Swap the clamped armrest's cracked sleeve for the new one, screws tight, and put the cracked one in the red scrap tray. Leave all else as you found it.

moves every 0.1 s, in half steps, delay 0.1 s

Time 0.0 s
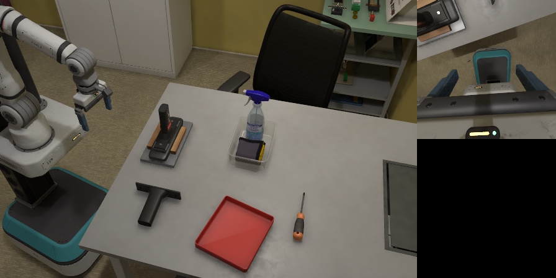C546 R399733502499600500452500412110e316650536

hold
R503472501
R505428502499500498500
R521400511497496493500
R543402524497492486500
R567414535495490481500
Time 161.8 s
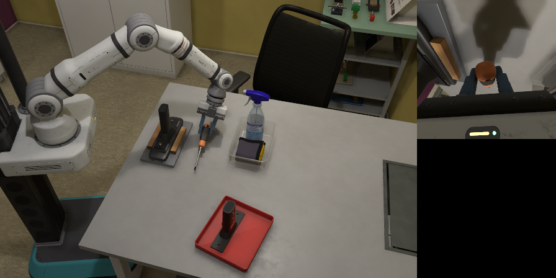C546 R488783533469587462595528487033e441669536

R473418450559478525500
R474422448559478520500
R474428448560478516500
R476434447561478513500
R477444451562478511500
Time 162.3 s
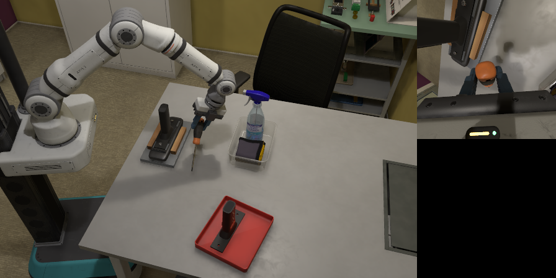C546 R482763522455589502587543525033e435654515

R479454455564480506500
R481466460565482501500
R483480468564482499500
R488500481564484495500
R494516489561486492500
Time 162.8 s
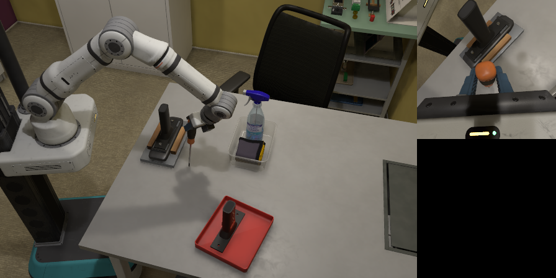C546 R477753511449576541579521558033e433653498

R496522495540492493500
R499522498
R505518496
R512514487
R522514474
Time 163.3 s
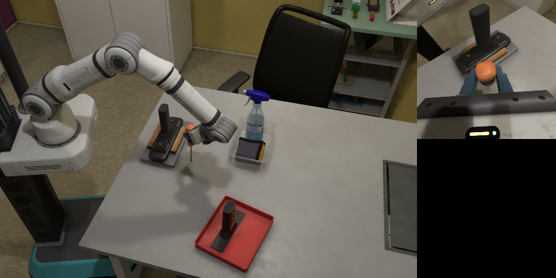C546 R476757509449563558575500566033e437660491

R528516468497500497500
R528520468484500487500
R525520471471500475500
R520518480464502467500
R517512483461502466505
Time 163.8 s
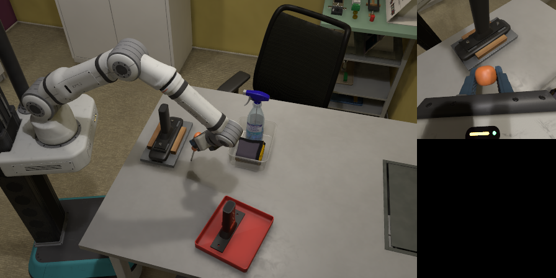C546 R482760502453571553575500566033e438662489

R512506487462500467505
R506502493465500470500
R503500497477500479500
hold
hold
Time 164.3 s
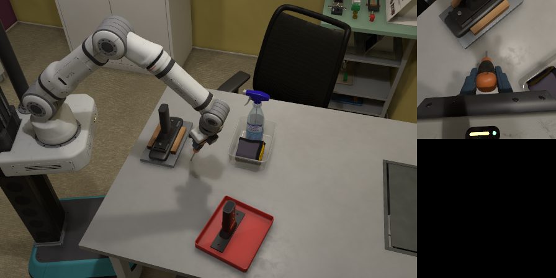C546 R485762500475592529575500566032e429649496

hold
hold
hold
hold
R500492500497500499490
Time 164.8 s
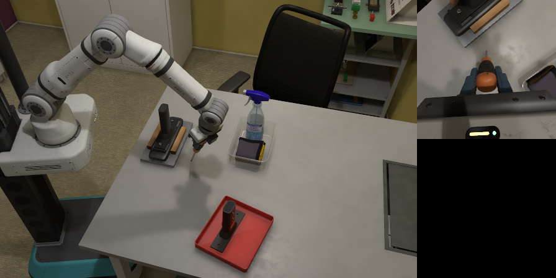C546 R485762499475593529575500566032e429649496

R498482501
R498464501500500500500
R500456500
R502468499
R500488500
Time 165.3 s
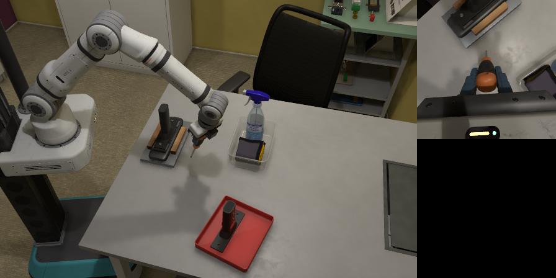C546 R485755499476593528575500566031e426646497

R498498501
hold
hold
hold
hold
R482462509490514497500
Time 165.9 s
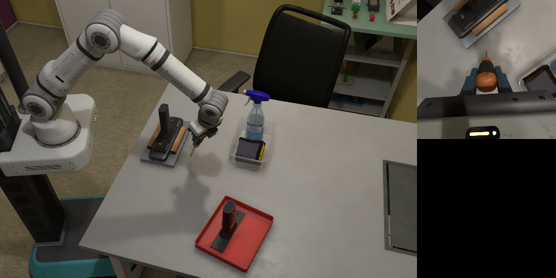C546 R485755499475593528575500566031e426645497

R462428519481526494500
R437416530476530492500
R422432538478528493500
R418448542483526494500
R412456544485526493500
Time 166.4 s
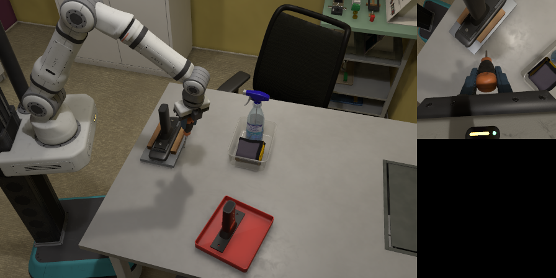C546 R474741505484597518586505550031e408630504

R406468546485528493500
R408484546484530491500
R417512540481534488500
R429534533480538486500
R458532520488528490500
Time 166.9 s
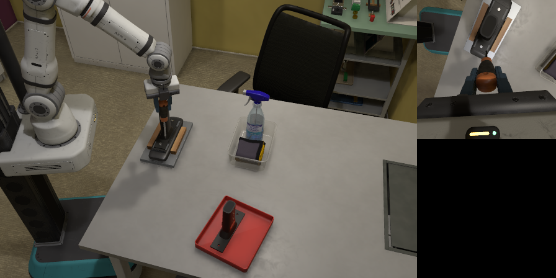C546 R452735516496600505597503525031e381619511

R484514508
hold
hold
hold
hold
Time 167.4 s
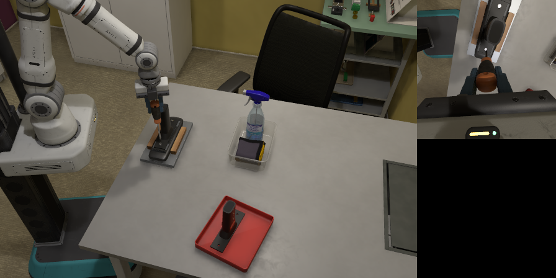C546 R446740519500600500599500513031e377618513

hold
R503500501
hold
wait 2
R496502500498506501507
R496506500498512501500
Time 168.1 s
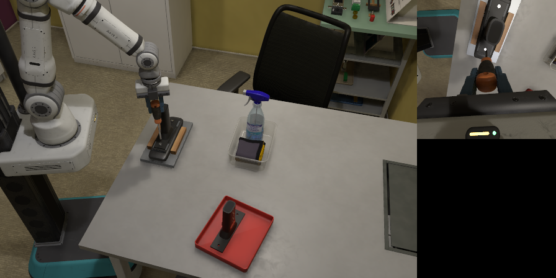C546 R447740519500600500599500513031e378618513

R494508502500514500500
R494508502500514500500
R496510501500510500500
R498512501
R500512500
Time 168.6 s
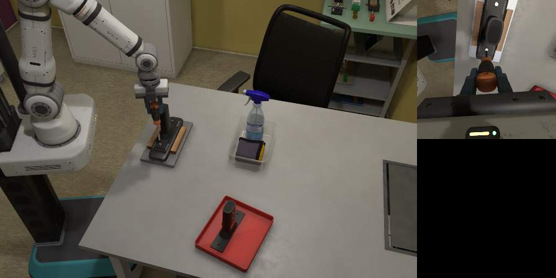C546 R446742519500600499600500503032e379618513

R499510498
R499508498
R499508498501500502500
hold
hold
